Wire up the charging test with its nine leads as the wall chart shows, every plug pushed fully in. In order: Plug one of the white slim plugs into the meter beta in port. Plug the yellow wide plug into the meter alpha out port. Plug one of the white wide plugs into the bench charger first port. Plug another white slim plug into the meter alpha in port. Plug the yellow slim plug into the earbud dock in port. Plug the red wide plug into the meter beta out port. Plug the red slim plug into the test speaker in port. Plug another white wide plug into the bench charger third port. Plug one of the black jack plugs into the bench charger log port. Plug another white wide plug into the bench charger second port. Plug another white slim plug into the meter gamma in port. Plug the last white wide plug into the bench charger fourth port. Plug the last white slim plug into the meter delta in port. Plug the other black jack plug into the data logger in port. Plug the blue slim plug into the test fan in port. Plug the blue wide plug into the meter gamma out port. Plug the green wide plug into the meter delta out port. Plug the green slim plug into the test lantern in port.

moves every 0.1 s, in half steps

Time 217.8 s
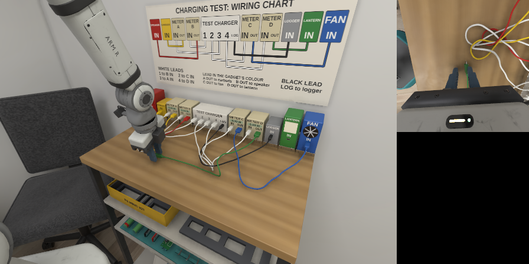C530 R462595377503597525539476589022e442459316

R500504500
hold
R500500500
hold
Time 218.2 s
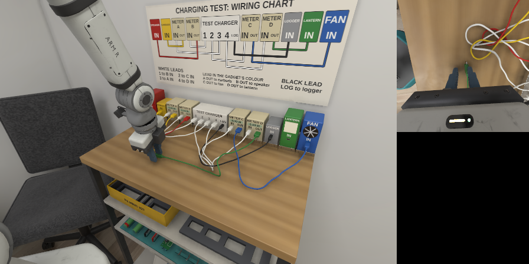C530 R462595377503597525539476589022e442459317

hold
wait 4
R501500502
R502500503
R503500505
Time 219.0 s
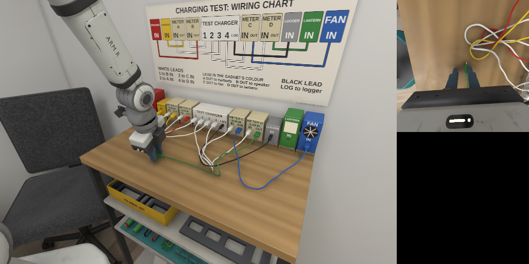C530 R462595377503597525538476589022e443459317

R503502505
R503502508
R503504508
R503504508
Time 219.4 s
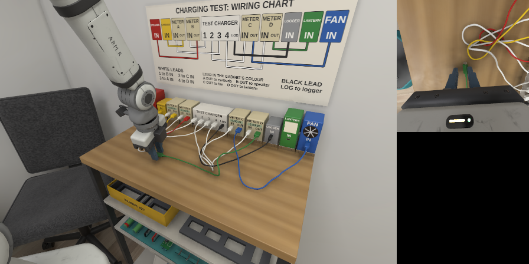C530 R462595379503597525538475589022e443460317

R503506505
R502506503
R502506503
R502504503497500502500
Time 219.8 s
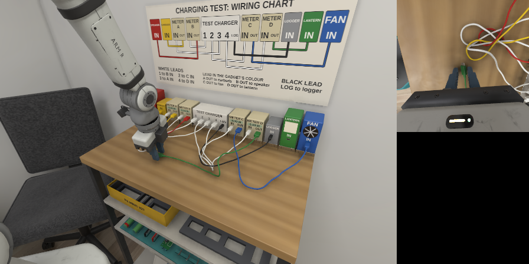C530 R463596380503597525538476589022e443461319

R503502508493500504500
R503500508489498509500
R504500507487498513500
R503502505485498514500
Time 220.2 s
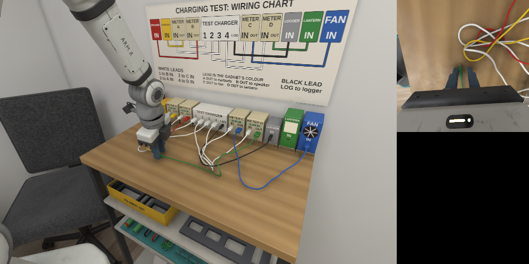C530 R464596381496598517539486591022e445462321

R502504503483500515500
R501504502485500514500
R500504500487500513500
R499502498492500510500
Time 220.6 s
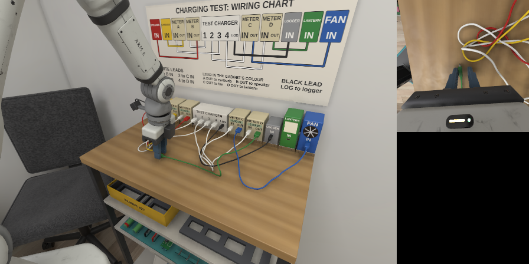C530 R464597382487599507539499592022e448465325

R500500500496500505500
hold
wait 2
R500496500
R500490500
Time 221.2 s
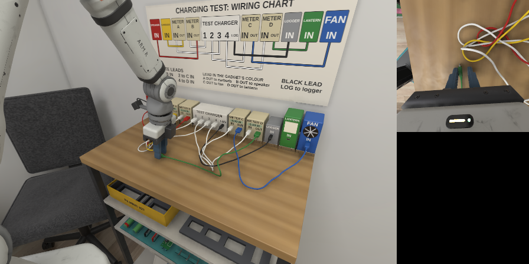C530 R464596382485599506539500592022e449466325

R500484500496500500500
R500480500489500502500
R500482500482498504500
R502488499474498507493
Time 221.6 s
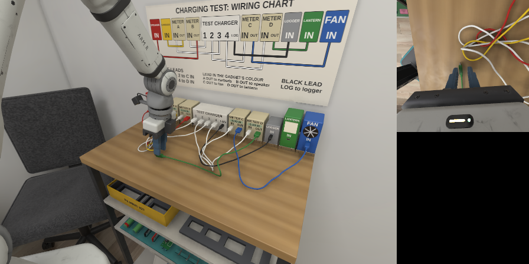C530 R464593381484599500539507592022e449466326

R502494499468498508500
R502500499465496508500
R500508500468496506500
R500512500473496505500
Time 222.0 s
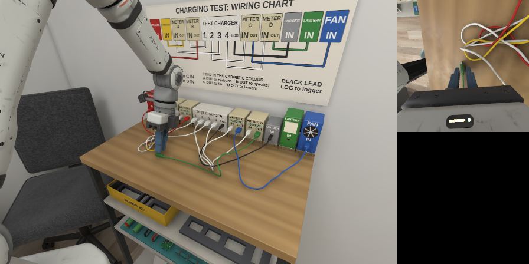C530 R464593381480595477536529589015e451472334

R500510500483498503500
hold
hold
hold
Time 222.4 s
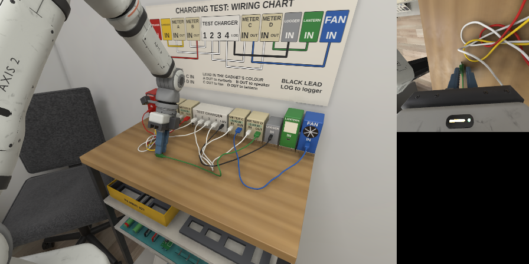C530 R464594381478593470535536586015e452475337

R500500500
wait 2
R501502502
R501506502
R501506502
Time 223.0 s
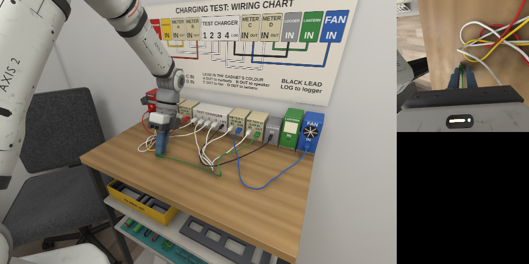C530 R464595382478593470535536586015e452476338

R500506500
R499504498
R498504497
R499504494
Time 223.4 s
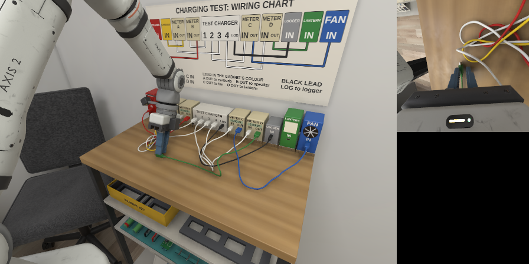C530 R464595382478593470535536586015e452476338

R497504492
R496504490
hold
R497506492
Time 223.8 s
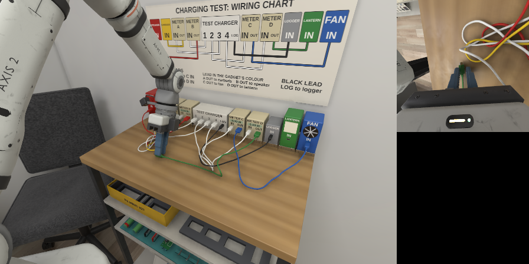C530 R464595380478593470535536586015e452475337

R497506492
R499506494
R498506497
R498504497
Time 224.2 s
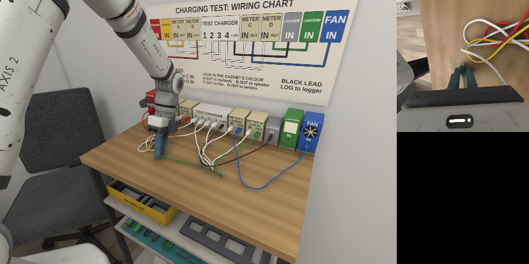C530 R463596379478593470535536586015e452475337

R497504495
hold
hold
hold
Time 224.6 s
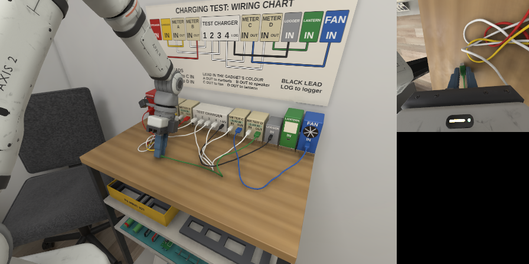C530 R463596379479593471535535587015e451474337

R497504495507500500500
R498502497515502498500
R498504497518502496500
R499502498517500497500
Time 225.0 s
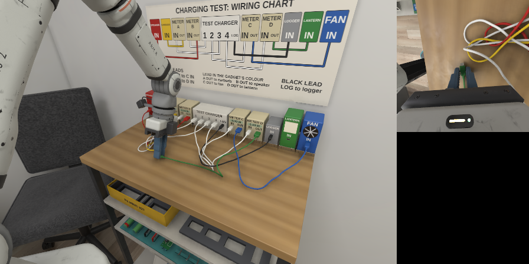C530 R463596379480596479536527589015e451472333

R499502498513500499500
R499502498509500499497
R499502498511502498500
R499504498514502496500
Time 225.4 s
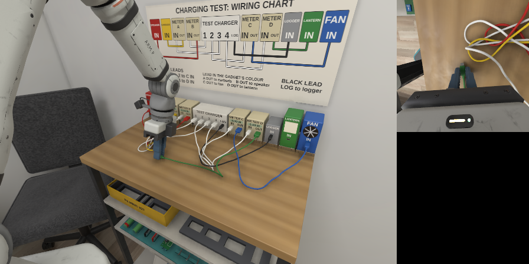C530 R463596378482598489537517591013e450469330

R502504499520500495497
R502504499523500495500
R500504500521500496500
R499504498515500498496
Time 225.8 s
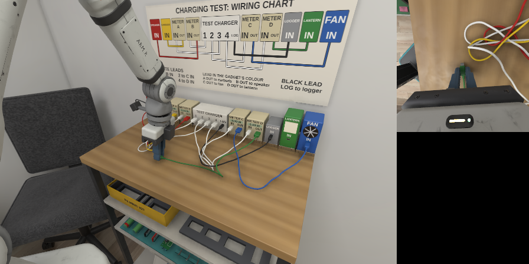C530 R463597378485599502537504593012e449466325

R499504498508500497509
R499504498503500501490
hold
hold
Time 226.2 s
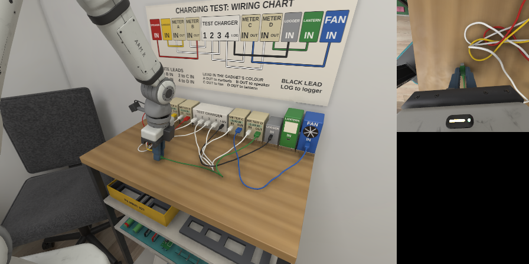C530 R463597378485599506537500593012e449465324

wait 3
R500502500
hold
hold
R500494488
R499484475500502500500
R503466456500506500500
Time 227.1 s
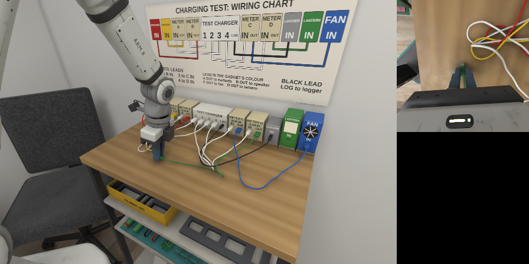C530 R463596376485599506538500593012e448463322

R509452443500512500500
R528444431500522500500
R545444425500532500500
R565450429497542499500
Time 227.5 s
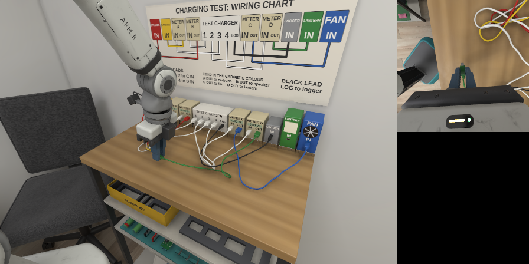C530 R468585363486599509551499586012e446456307

R580456439497550499500
R593466449498556501500
R601472458500560500500
R608480469499562498500
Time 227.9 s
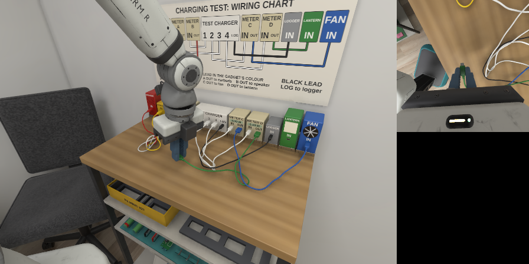C530 R485578352490599513579500561012e448453297

R612484480499562498500
R615492488497562499500
R616496494498560501500
R615502504500558500500
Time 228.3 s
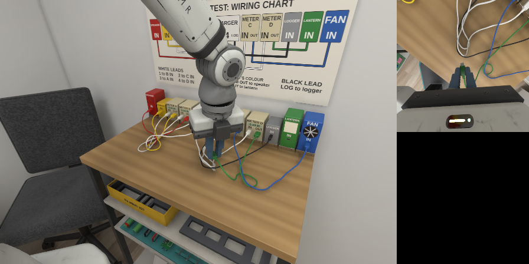C530 R508575349496599515597501523012e456456297

R615506511501558497500
R613510519499556498500
R611512528499552498500
R608518537500546500500
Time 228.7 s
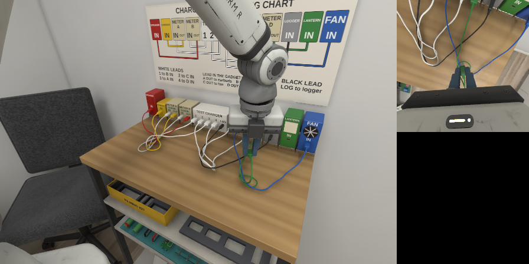C530 R531577352502599515599501484012e469462302

R602522543502542499500
R595524551501538497500
R588526558501532497500
R574528562502524499500
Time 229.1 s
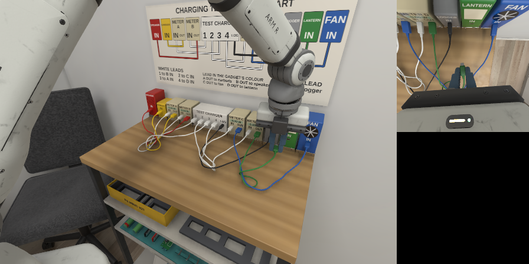C530 R548581360506599514592500460012e482473311

R561528561502516499500
R545524554500510500500
R534520547499506498500
R522514536
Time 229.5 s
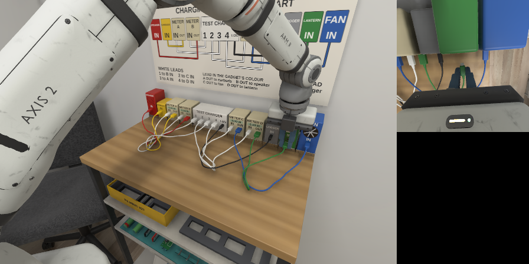C530 R561587373508599513587500450012e489485318

R513508525
R506504513
hold
hold
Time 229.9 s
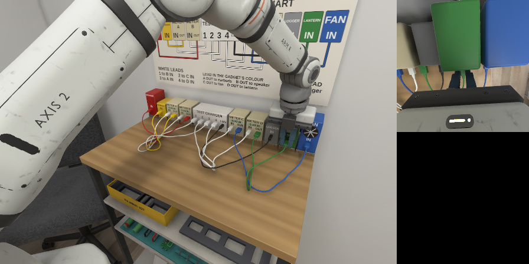C530 R563588377508599514587500450012e491488321

hold
hold
R501498502
R504498502
R506498506
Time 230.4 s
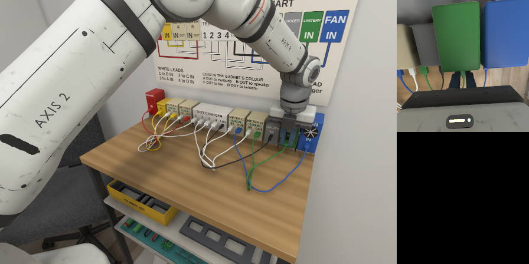C530 R563588377508599514587500450012e491488321

R507498507
R505498509
R505500509
R504500510
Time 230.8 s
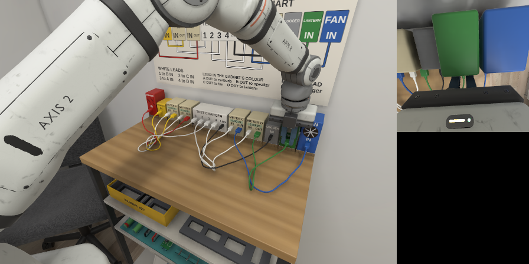C530 R564587378508599513587500450012e492489322

R505500511
R506500513
R508500516
R509500515
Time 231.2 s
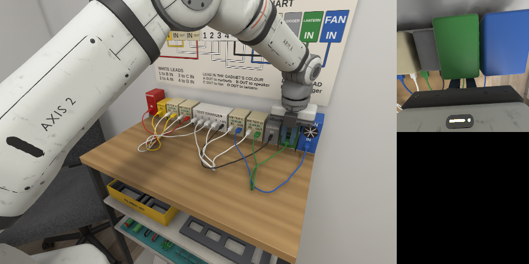C530 R564587379507599512586500450012e492490322

hold
R503500508
R499500503
R499500498503500498500
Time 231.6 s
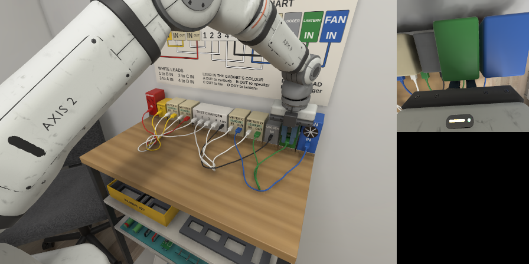C530 R565587379508599513586500450012e492490322

hold
hold
hold
R497500499500500500510
R497500499500500500504
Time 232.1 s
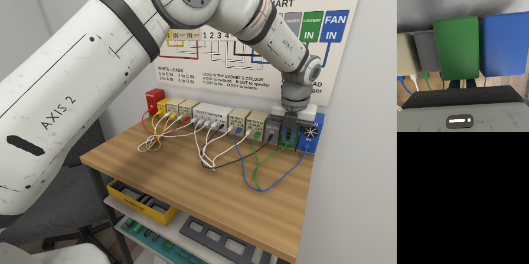C530 R565587379508599514586500450012e492490322

hold
hold
hold
hold
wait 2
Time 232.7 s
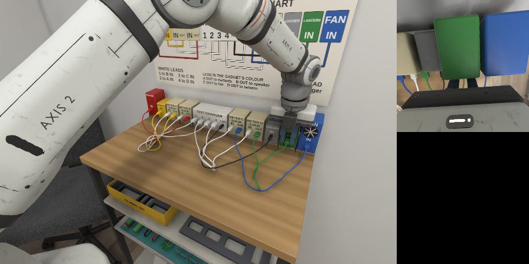C530 R564587379508599514586500450016e492489322

R498488497
R496474493
R487452487
R475438483498500501540
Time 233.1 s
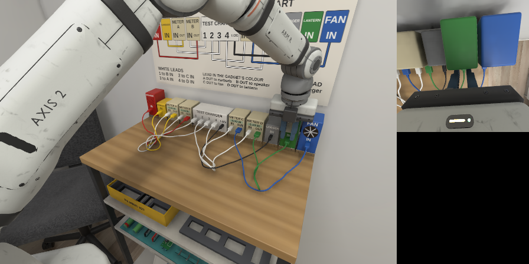C530 R562581377508599514586500450016e490486320

R459422476500500500540
R445418473500500500540
R434420470500500500537
R433426471
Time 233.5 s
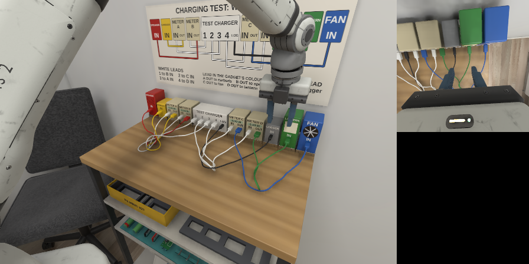C530 R551565372509599514586500450045e479473313

R437436471
R444446471
R454460472
R464468475
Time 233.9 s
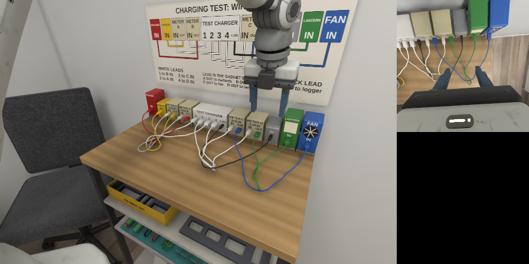C530 R541556367509599514586499450060e468463306

R476478480
R486484485
R495494491
hold
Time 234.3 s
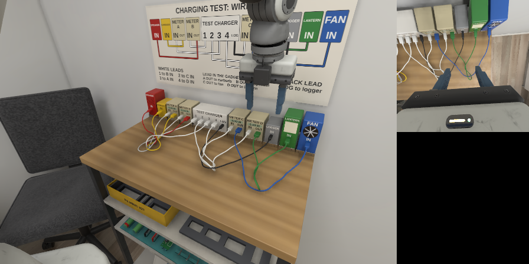C530 R538552363509599514586500450060e464460303

R500500500
hold
hold
hold
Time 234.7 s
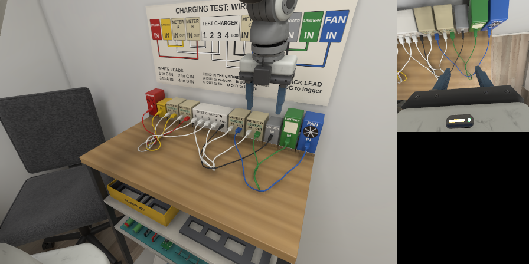C530 R538552363509599514586500450060e464460303

hold
hold
hold
hold
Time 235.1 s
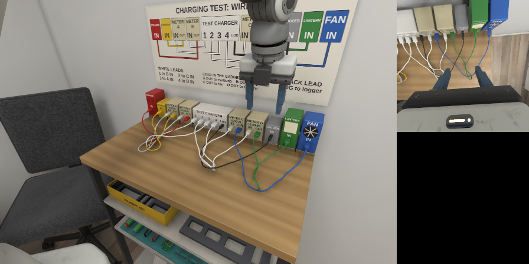C530 R538552364509599514586500450060e464460303

done
